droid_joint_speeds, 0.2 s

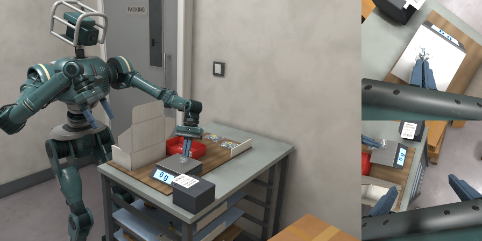R joints 69 44 -40 109 -109 101 23, 511 -198 293, 45 23 -86, 47 -88 1, 110. L joints 66 18 -51 55 -108 78 -42, 645 112 98, 19 -43 -88, -92 -40 0, 3. Torso joints 422. Base. Camera 1453 -785 664, -65 69 -32, 73 69 2

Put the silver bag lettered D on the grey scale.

[0.00, 0.00, 0.00, 0.00, 0.00, 0.00, 0.00, 0.00, 0.00, -0.11, -0.03, -0.20, 0.00, -0.07, -0.12, 0.61, 0.000, 0.000, 0.000, 0.00]
